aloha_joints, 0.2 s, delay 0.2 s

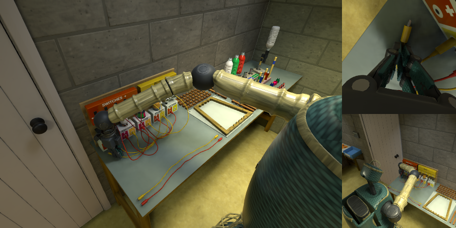R joints 95 -14 64 62 -69 -73 35, 728 340 23, -7 -5 -100, 57 -82 0, 5. Torso joints 621. Camera 99 458 762, 63 -46 -63, -59 -81 1
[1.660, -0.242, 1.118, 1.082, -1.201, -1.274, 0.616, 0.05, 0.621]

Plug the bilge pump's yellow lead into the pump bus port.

[1.745, -0.168, 1.136, 1.357, -1.214, -1.225, 0.839, 0.00, 0.623]
